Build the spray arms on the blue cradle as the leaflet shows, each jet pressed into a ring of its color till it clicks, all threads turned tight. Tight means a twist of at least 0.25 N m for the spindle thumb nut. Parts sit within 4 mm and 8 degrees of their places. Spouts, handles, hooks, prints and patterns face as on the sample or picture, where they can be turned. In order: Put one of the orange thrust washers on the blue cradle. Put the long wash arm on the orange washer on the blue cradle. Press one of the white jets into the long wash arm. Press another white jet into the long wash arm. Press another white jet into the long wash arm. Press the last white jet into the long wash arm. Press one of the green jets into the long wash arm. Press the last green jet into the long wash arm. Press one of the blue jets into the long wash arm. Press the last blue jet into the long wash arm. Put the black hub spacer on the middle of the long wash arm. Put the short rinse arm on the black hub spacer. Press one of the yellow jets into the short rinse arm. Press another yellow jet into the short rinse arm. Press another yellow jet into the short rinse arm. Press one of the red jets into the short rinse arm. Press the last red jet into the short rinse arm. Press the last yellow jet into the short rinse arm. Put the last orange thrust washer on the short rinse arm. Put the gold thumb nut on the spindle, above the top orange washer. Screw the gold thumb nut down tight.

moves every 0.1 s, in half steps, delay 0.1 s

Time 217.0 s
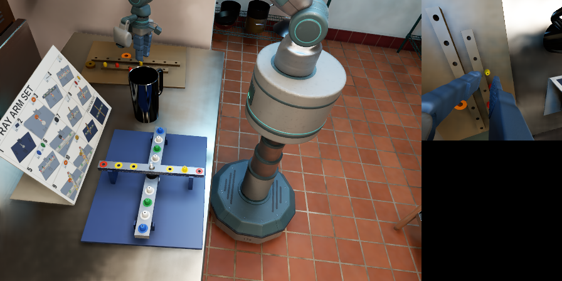C550 R445702524493599485453484413022e515570515

R503530499
R501514498
hold
hold
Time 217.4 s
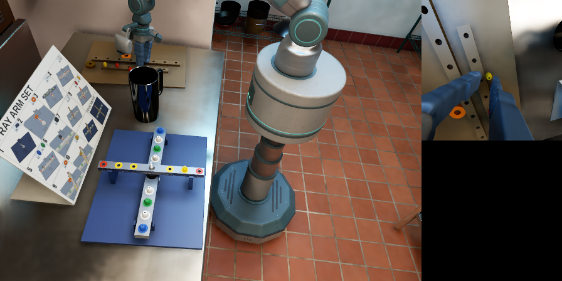C550 R445708524492599486452484414022e512574515

hold
hold
hold
R502498496
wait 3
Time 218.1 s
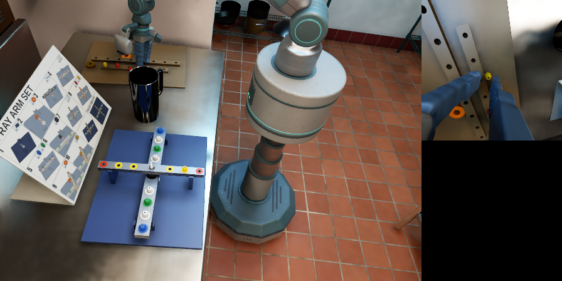C550 R445708524492599486452484414022e512574515

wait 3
R501514494
R503530490502500501500
R504534493
R504524497
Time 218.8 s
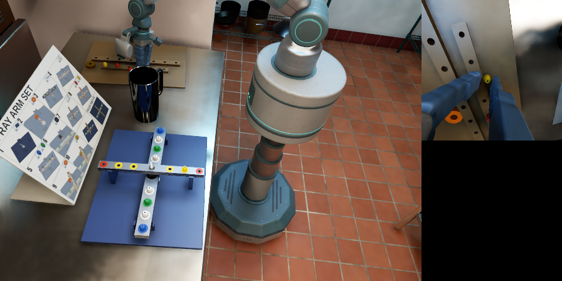C550 R445712523492599486452484414022e511576515

R502512501
hold
hold
R503496499500498500488
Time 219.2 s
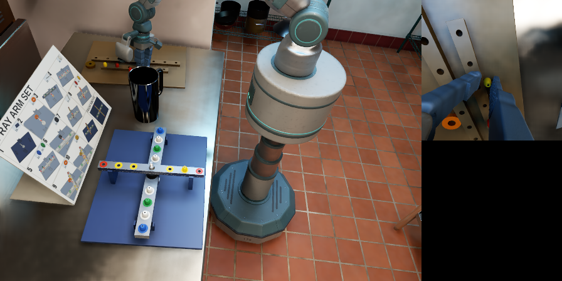C550 R445716523492599486452484414022e509579515

hold
R503496499500500500500
hold
R503498499500500500497
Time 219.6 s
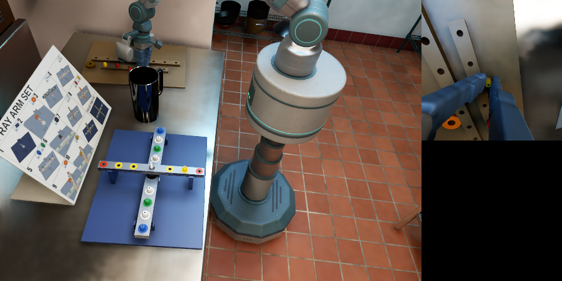C550 R445715523492599486453484413012e509578515

hold
hold
hold
R501478498
R503456499
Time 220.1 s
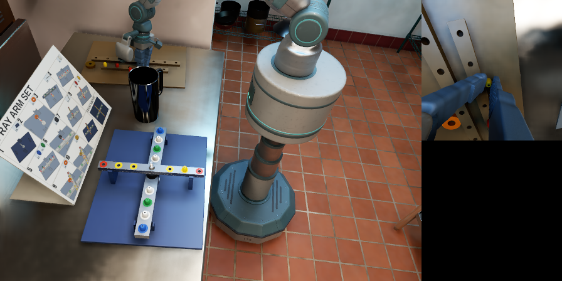C550 R445716523492599486453484413012e509579515

R505428498
R510410494500496500500
R520400488500494500500
R530400480500492500500
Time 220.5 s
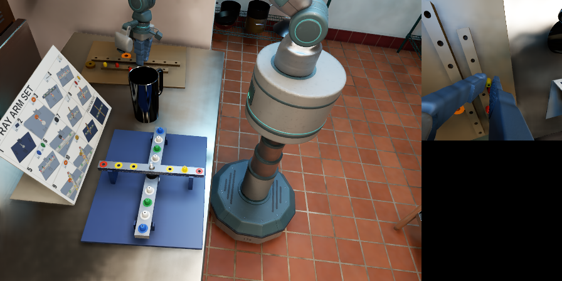C550 R445702522492599486454484413012e515570514

R547408470500492500500
R561422459498490499500
R574442450499490497500
R583460446499490497500
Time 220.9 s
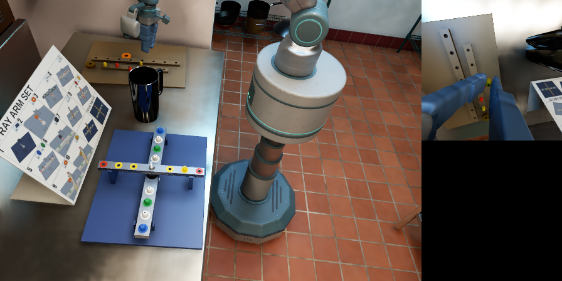C550 R454684516492599486459484410012e527554509

R588478441498492499500
R591492440498494499500
R590500438500492500500
R586504431500492500500
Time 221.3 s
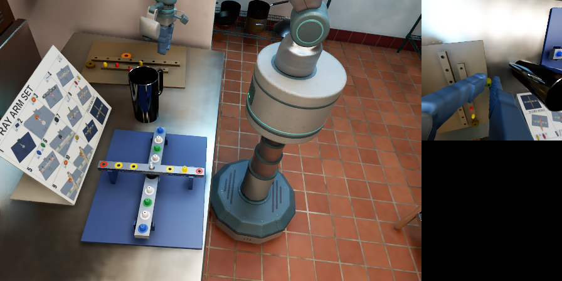C550 R472678505493599485465484408012e539544503

R579504423499492497500
R570504419499492497500
R554502411498492499500
R539500401498494499500
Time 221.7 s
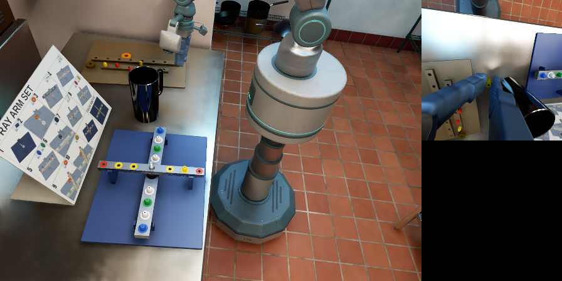C550 R489680489495599485470484406012e547538495

R517498395498492499500
R497496395498490499500
R479496395498490499500
R466496398497492501500
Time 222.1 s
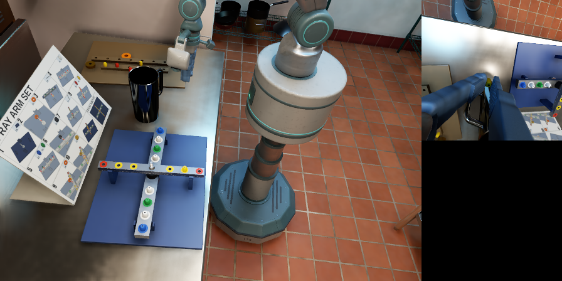C550 R493680468496599485475484404012e549538485

R466496398497492501500
R469496397497490501500
R475498393497492501500
R480500394497494501500
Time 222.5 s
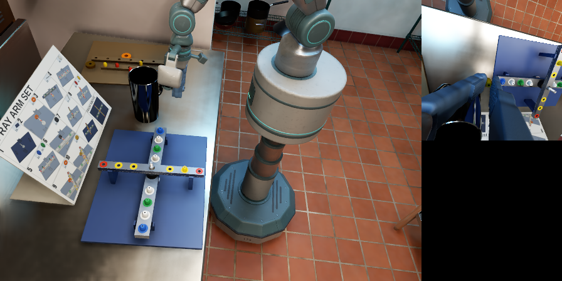C550 R488680449497599485481484403012e545541475

R486500394497494501500
R492502395497492501500
R499504394497492501500
R503506392497492501500
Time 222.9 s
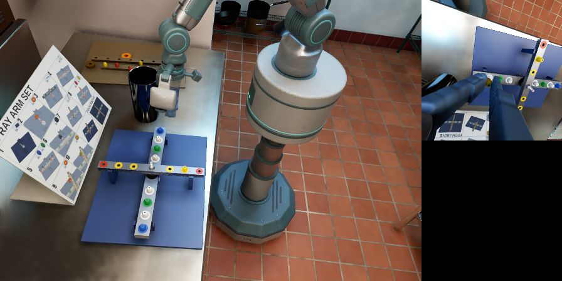C550 R484680423498599484487484402012e542546464

R507508394497492501500
R507512396497492501500
R508518403497492501500
R508526412497492501500
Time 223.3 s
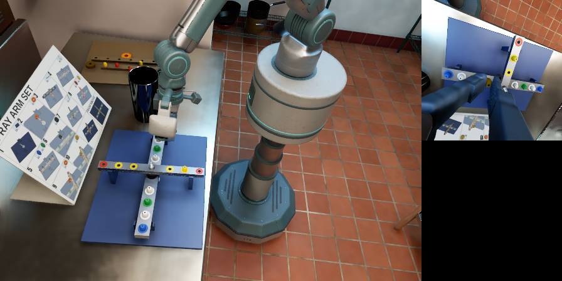C550 R485683400498599483492483402012e541552452

R508534435
R505540460498496499500
R504534484
R502524496
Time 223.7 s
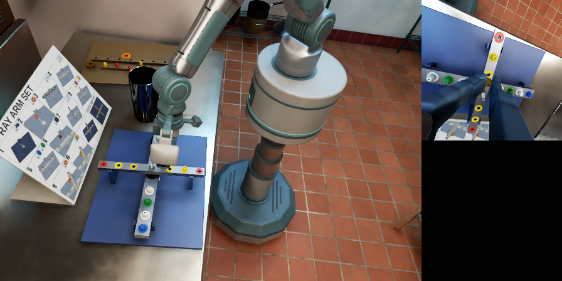C550 R486690386499599483497483401011e538560442

R502510501
R503502504499500502500
hold
hold
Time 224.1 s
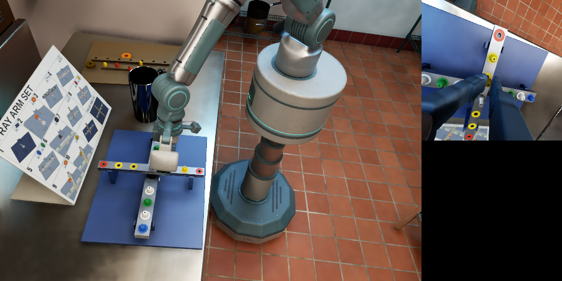C550 R486694385499598483497483402011e537563441

hold
hold
R503498504
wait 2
R503496504
hold
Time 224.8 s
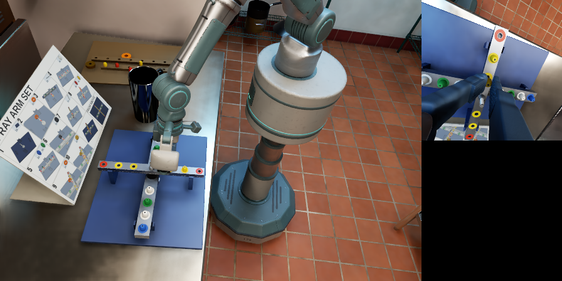C550 R486694385499598483497483402011e537562441

hold
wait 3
R503502499510500498500
R504506497519500498500
R502508496516500499500
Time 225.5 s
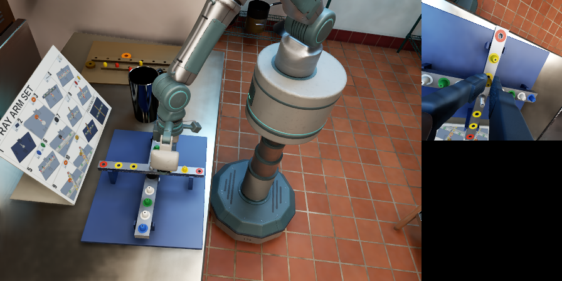C550 R486694386500599485497485401011e537563440

R502506501
R503506504
R503504504
hold
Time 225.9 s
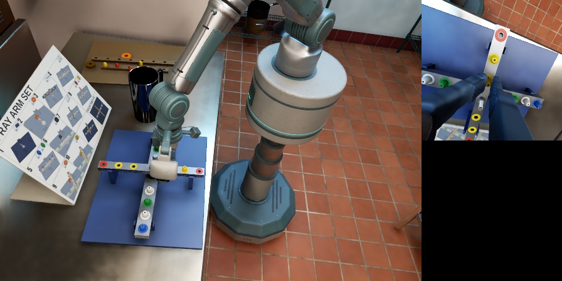C550 R486696385500600492497492400011e537566437

R502500501
hold
hold
R502502501500500500495
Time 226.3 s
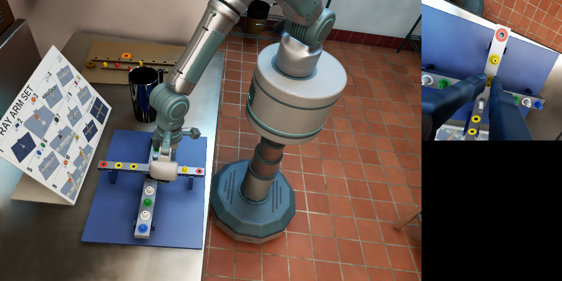C550 R486697385500600492497492400011e536566437

R504506502500500500495
R504506502499500502495
R504504502
R504510502500500500500
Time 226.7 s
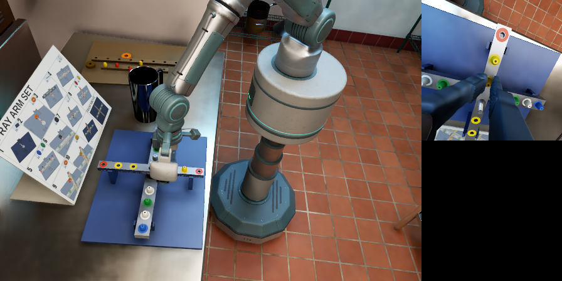C550 R486698385500600492497492400010e536567437

R504518502
R504524502
R504530502
hold
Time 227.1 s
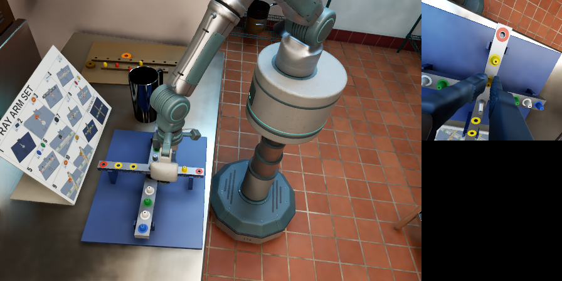C550 R486698385499600492497492400010e536567436

hold
R504516502
R504504502
R504498502
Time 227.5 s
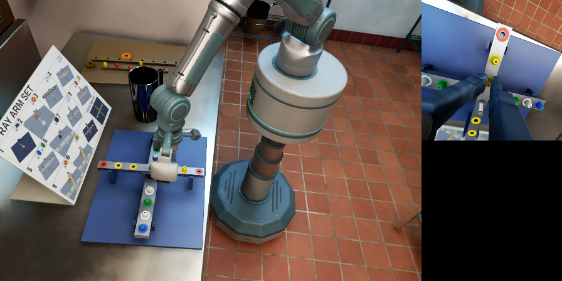C550 R486698385499600492497492400010e536568436

R504494502
hold
hold
hold
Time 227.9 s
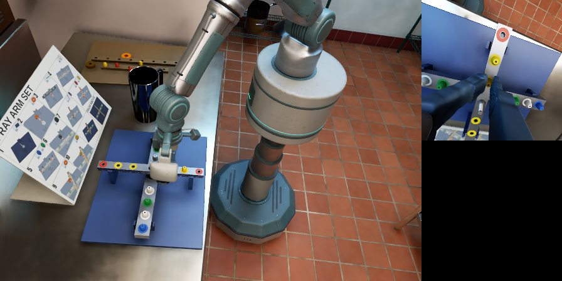C550 R486698385500600492497492400010e536567437

R503494504500500500512
hold
hold
hold
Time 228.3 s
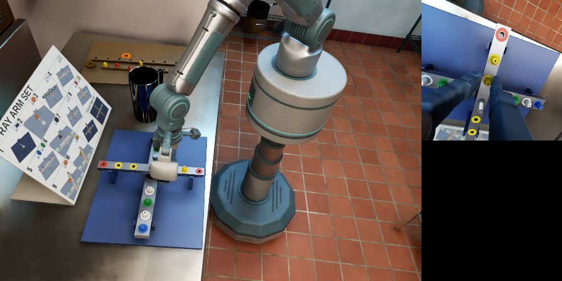C550 R486698385500600492497492400021e536566437

R504488502
R504470502
R501442503
R501416507
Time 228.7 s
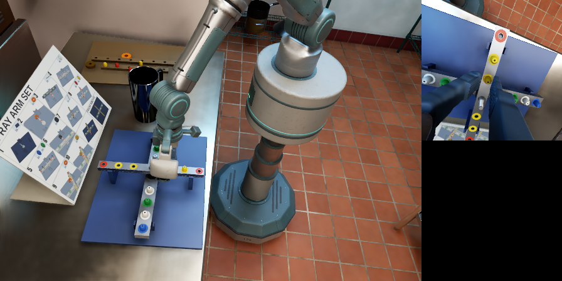C550 R486694385500600492497492400022e537565437

R499400515498502499500
R496394525498504499500
R491400545
R487412565500504500500
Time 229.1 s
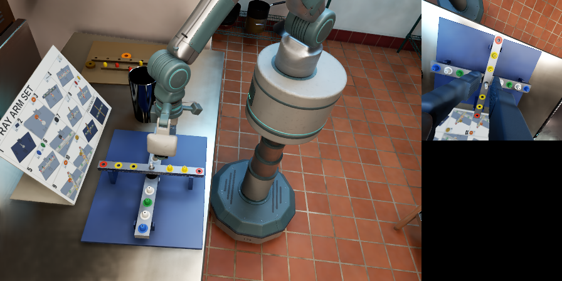C550 R485674389500600491495491401022e543555445

R483432583498504499500
R480458597498504499500
R476482606
R476498609500502500500
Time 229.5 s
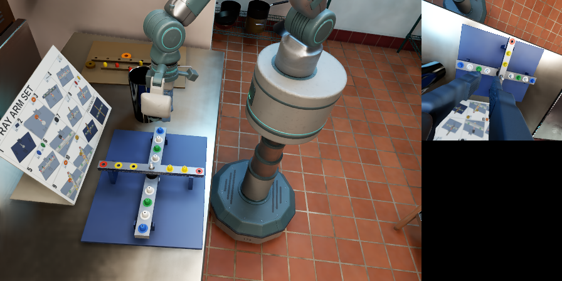C550 R481662407500599489492489401022e547546457

R481504609500504500500
R489506611
R493504613
R499502614
